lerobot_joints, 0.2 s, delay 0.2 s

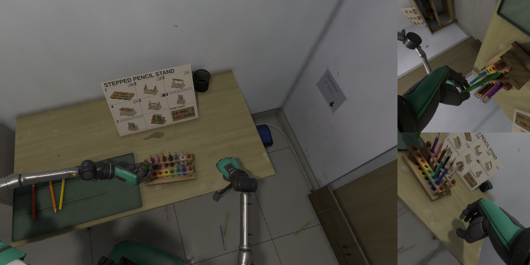R joints 48 36 -35 77 65 -66 -37, 607 -219 899, 10 -7 -99, 62 78 1, 24, tips 15 27 124, 21 66 125, 4 66 126, -13 67 122, -28 69 110. L joints 72 63 -92 114 -70 14 48, 505 80 951, 86 -37 -34, 47 84 28, 5, tips 16 -37 125, 24 -57 126, 7 -58 126, -10 -43 56, -22 -42 51. Torso joints 294. Base. Camera 271 -228 1937, 41 16 -90, 37 -93 1
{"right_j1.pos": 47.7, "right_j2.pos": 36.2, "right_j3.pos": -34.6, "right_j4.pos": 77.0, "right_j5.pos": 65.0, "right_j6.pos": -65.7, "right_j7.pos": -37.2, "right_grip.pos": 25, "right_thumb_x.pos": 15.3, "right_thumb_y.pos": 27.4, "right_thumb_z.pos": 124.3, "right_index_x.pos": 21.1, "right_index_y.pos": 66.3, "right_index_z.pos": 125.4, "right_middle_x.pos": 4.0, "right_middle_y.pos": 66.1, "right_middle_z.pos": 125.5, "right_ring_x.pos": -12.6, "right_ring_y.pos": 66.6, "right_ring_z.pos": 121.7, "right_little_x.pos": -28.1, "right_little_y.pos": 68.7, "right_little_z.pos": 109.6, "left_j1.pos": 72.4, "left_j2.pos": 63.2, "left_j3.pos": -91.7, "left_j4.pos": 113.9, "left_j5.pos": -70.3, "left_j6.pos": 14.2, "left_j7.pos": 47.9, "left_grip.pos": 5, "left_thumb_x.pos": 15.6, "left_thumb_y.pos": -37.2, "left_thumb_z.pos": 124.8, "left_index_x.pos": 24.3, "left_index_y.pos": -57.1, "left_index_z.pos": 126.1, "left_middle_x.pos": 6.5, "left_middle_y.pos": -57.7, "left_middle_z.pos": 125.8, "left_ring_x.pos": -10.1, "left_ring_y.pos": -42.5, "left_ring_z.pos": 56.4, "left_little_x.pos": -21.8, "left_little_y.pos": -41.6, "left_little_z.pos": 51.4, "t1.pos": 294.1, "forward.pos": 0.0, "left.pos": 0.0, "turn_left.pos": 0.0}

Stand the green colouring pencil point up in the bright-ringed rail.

{"right_j1.pos": 47.8, "right_j2.pos": 36.2, "right_j3.pos": -34.6, "right_j4.pos": 77.0, "right_j5.pos": 65.0, "right_j6.pos": -65.8, "right_j7.pos": -37.1, "right_grip.pos": 25, "right_thumb_x.pos": 15.6, "right_thumb_y.pos": 27.5, "right_thumb_z.pos": 124.2, "right_index_x.pos": 21.2, "right_index_y.pos": 66.4, "right_index_z.pos": 125.4, "right_middle_x.pos": 4.0, "right_middle_y.pos": 66.1, "right_middle_z.pos": 125.6, "right_ring_x.pos": -12.5, "right_ring_y.pos": 65.8, "right_ring_z.pos": 121.8, "right_little_x.pos": -28.0, "right_little_y.pos": 68.8, "right_little_z.pos": 109.6, "left_j1.pos": 90.6, "left_j2.pos": 51.9, "left_j3.pos": -119.0, "left_j4.pos": 112.4, "left_j5.pos": -63.7, "left_j6.pos": -17.2, "left_j7.pos": 53.4, "left_grip.pos": 0, "left_thumb_x.pos": 17.1, "left_thumb_y.pos": -47.6, "left_thumb_z.pos": 121.5, "left_index_x.pos": 23.0, "left_index_y.pos": -51.6, "left_index_z.pos": 124.1, "left_middle_x.pos": 6.1, "left_middle_y.pos": -52.5, "left_middle_z.pos": 123.6, "left_ring_x.pos": -10.2, "left_ring_y.pos": -42.7, "left_ring_z.pos": 56.2, "left_little_x.pos": -21.3, "left_little_y.pos": -41.5, "left_little_z.pos": 51.8, "t1.pos": 293.6, "forward.pos": 0.0, "left.pos": 0.0, "turn_left.pos": 0.0}
